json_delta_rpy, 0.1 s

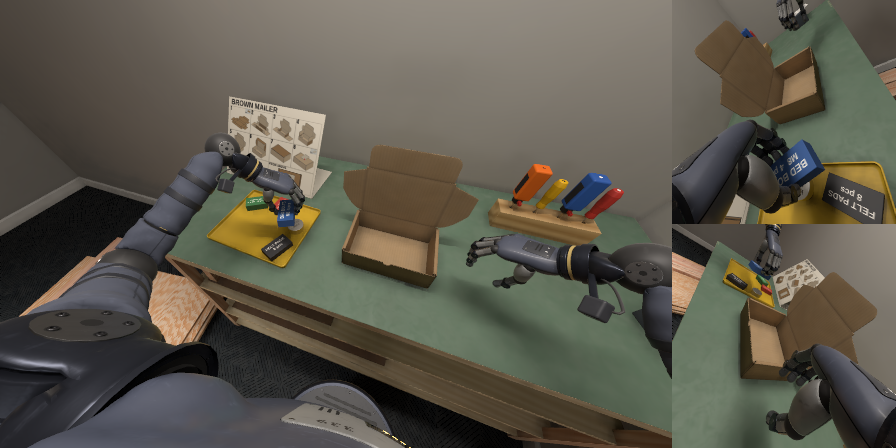R 474 -209 1024, 8 15 -98, 49 85 17, 49, tips 15 14 124, 21 79 125, 4 79 126, -12 79 121, -27 82 109. L 509 312 1013, 1 -4 -100, -41 91 -4, 40, tips 14 -18 124, 21 -73 125, 4 -73 125, -12 -73 122, -27 -69 110. Base. Head 19 49. Camera 124 26 1475, 62 22 -75, 33 -94 0

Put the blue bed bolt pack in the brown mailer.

{"left": {"position": {"x": 2.9, "y": -24.0, "z": 0.0}, "rotation": {"roll": -0.1, "pitch": 0.0, "yaw": -1.1}, "grip": 0.26}}
